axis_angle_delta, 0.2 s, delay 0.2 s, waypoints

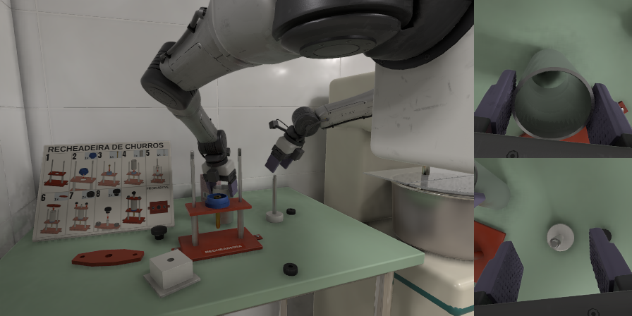R 651 -24 1010, 48 28 -83, 51 -86 0, 68. L 694 155 930, 21 -22 -95, -71 -70 1, 69. Base. Camera -161 387 1174, 94 -31 -15, -32 -95 -1

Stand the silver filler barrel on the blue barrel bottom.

right position: 0.1 0.0 0.1; rotation: 0.37 -0.65 -0.66 0.7
left position: -0.2 0.1 8.6; rotation: -0.02 -0.01 -1.00 4.3; gripper: 6.0
base: -0.1 0.0 0.0
